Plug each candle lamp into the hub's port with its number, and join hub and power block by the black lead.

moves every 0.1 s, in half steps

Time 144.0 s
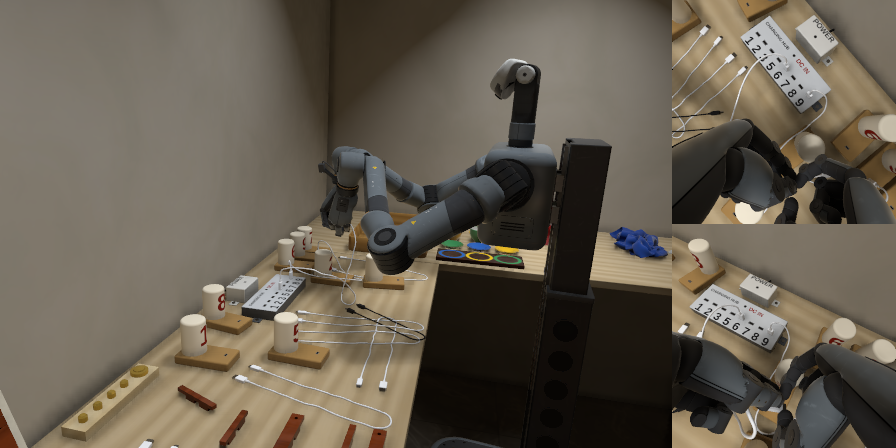C515 R511609632545580461417554515003t515530609i525556609m506545563r486543556e586596678 L508605627510562578526423558000t519458623i524446624m506442624r487459561e537592527

Rt501495499i501511499m500500506r500499505 Lt500486494i499507497r500500499
Rt502498499i501511499r500499506 Lt500485494m500508496r500500498
Rm500500506r500499505 Lt500485494i499508497r500499498
R500498500t501501500i500500501m500500505r500499505 Lt499489496i500505498m500506497r500499498
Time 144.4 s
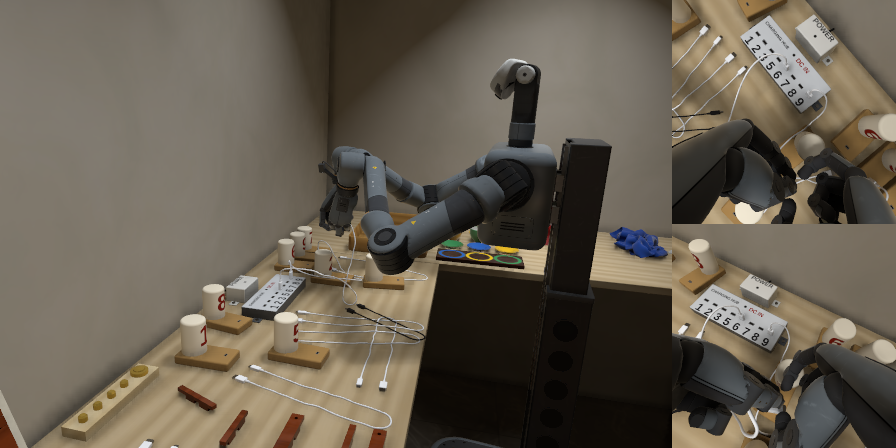C515 R511609631545580461417554515012t517527608i526568608m506544570r487541562e586596678 L508605627510562578526423558000t519457623i524447624m506443624r487458559e537592527

R495492507t501501500i500497501m500499505r500499504 Lr500499498
R491486516r500499503e493480516 Lr500499498
R489478523m500500502e494466526 Lm500506498e497494497
R487476525r500500501e494462526
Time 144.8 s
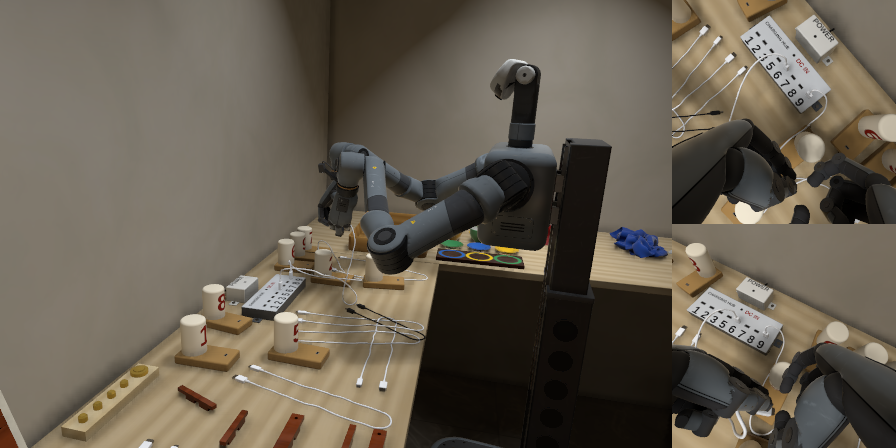C515 R509606635545580461417554515009t517528608i526565609m506544575r487540566e585592681 L508605627510562578526423558000t519458623i524447624m506442624r486457557e537592527

R491484516e496474517
hold
R500500500
hold
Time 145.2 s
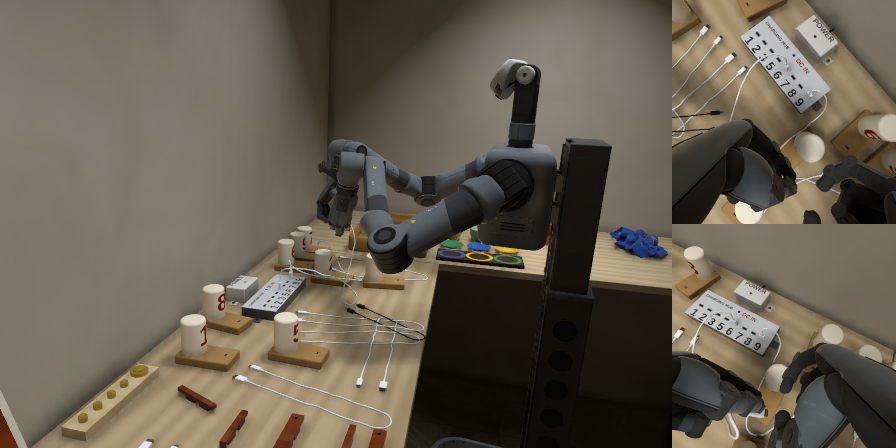C515 R508604636545580461417554515009t517528608i526565609m506544575r487540567e584588683 L508605627510562578526423558000t518458623i524447624m506443624r486457557e537592527

R503500503500500502500
R513500513501504512500e526506527
R524502525503510524500e553510552 L500500502498502500500
R532502532505514532500e571522554 L492506512495510507500
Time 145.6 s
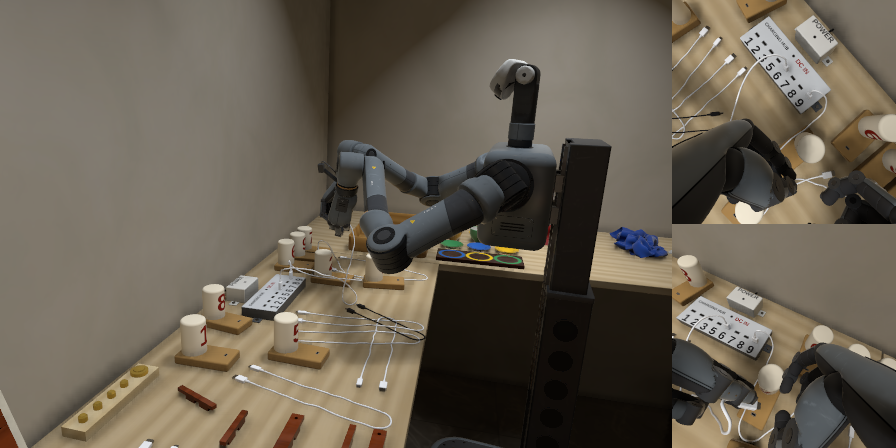C515 R511605640533586461412543520009t517528608i526565609m506544575r487540567e590589689 L507605627511563577527424558000t518458623i524447624m506443624r486457557e537591527

R534502533504516538500e582534545 L483512524492522512500
R534502531506516544500 L474514530491532516500
R535504529506518546500e599552521 L472516531490538521500
R535504527507518548500e605554509 L474516530487542523500t499487495i499506498m500507497r500500499
